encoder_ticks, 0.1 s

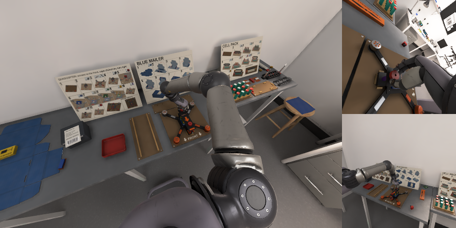R joints 104 26 36 71 107 86 -22, 509 -266 73, 0 0 -100, -56 -83 0, 18, tips 11 22 104, 20 53 105, 5 52 105, -8 35 48. Torso joints 814. Base. Head -22 55. Camera 117 -28 665, 53 -21 -82, -38 -93 0
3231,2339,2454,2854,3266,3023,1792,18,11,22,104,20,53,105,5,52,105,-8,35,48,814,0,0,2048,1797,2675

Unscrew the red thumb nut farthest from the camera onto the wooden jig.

3338,2391,2379,3108,3003,2843,1612,3,12,36,101,19,46,103,5,47,103,-8,35,48,814,0,0,2048,1797,2675
